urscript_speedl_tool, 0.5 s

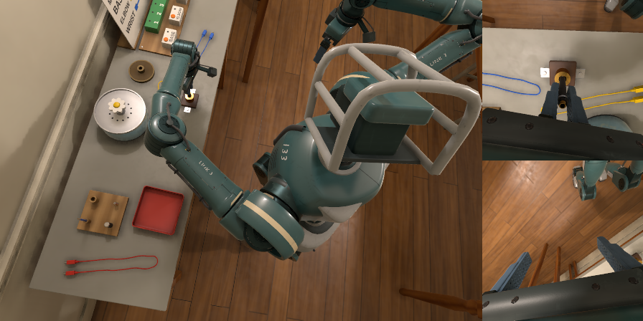R 358 726 593, 0 100 0, -65 0 -76, 110. L -79 938 542, 0 100 0, -37 0 -93, 15. Base. Camera 1026, 11 95 29, 99 -12 0

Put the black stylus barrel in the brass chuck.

speedl(in_tool([0.000, 0.000, 0.000, 0.00, 0.00, 0.00]), a=5) # right
rq_move(0) # right
speedl(in_tool([0.000, -0.001, 0.024, 0.00, 0.00, 0.00]), a=5) # left
rq_move(254) # left
set_base([0.000, 0.000, 0.000])
